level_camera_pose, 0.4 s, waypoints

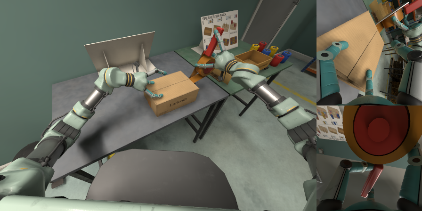R 284 333 640, -27 12 96, -88 -43 -19, 120, tips 0 4 130, 81 47 141, -89 59 132. L 2 423 499, 81 45 37, 42 -89 18, 108, tips 0 64 147, 53 -32 147, -53 -30 147. Base. Head 3 50. Camera 567, 0 77 64, 100 0 0
R571583410473512596412457481120t500500500i500500500m500500500 L500606375581545537542411518108t500500500i500500500m500500500 B500500500 E500500

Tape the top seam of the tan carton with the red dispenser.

R567574409474509596408468478126t500514485m501489505 L500609375580547537543412519135t500499500i510481495m488481496
